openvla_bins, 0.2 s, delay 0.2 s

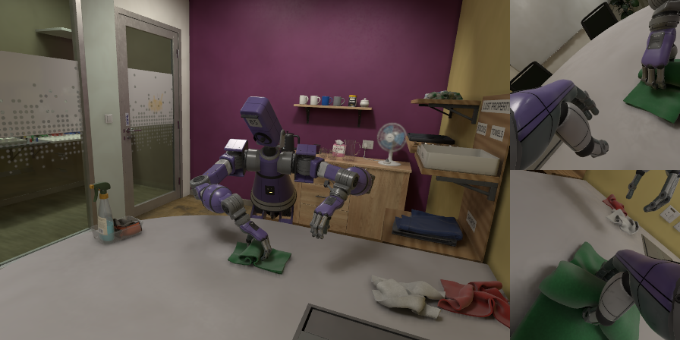R 11 332 1223, -2 98 21, 93 9 -35, 41, tips 15 20 124, 21 76 125, 4 76 125, -12 76 122. L 238 227 1124, -10 98 16, 72 -4 70, 46, tips 15 -16 124, 21 -78 125, 4 -77 126, -13 -78 121. Base. Camera 617, 4 -97 -22

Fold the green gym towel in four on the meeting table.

128 128 128 128 128 128 113 128 134 128 128 126 128 128 127 128 128 124 128 128 128 128 128 128 128 124 128 128 128 128 128 128 128 128 128 128 128 128 128 128 128
